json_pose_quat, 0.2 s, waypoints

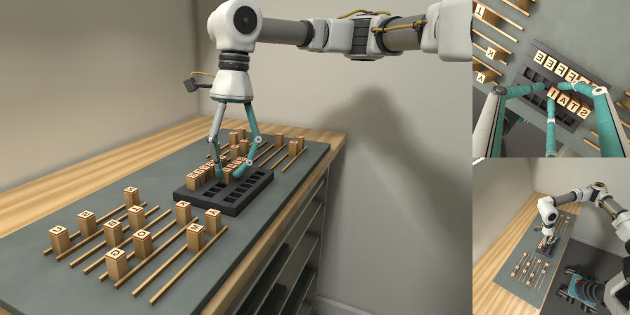R 476 -154 63, 1 17 -99, 2 -98 -17, 29, tips 0 -21 200, 18 10 200, -18 10 199. Base. Camera 154 386 339, 45 -82 -36, -88 -48 -1
{"arm": {"position": [0.476, -0.154, 0.063], "rotation": [0.086, -0.996, -0.008, -0.006], "gripper": 0.029, "thumb": [0.000, -0.021, 0.200], "index": [0.018, 0.010, 0.200], "middle": [-0.018, 0.010, 0.199]}, "base": [0.000, 0.000, 0.000]}

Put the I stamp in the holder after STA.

{"arm": {"position": [0.476, -0.154, 0.065], "gripper": 0.033, "thumb": [0.000, -0.023, 0.200], "index": [0.019, 0.012, 0.200], "middle": [-0.020, 0.011, 0.200]}}
